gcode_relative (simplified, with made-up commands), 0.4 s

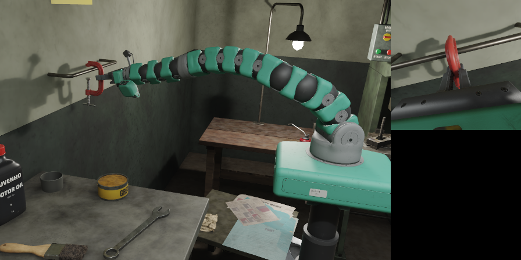R 180 933 1219, 7 98 -17, 100 -7 1, 14. Camera -1177 220 1526, 92 20 -33, 23 -97 5

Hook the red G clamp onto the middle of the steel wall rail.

G91 G1 X17.8 Y-0.2 Z-1.9 A0.0 B0.0 C0.0 S0.0
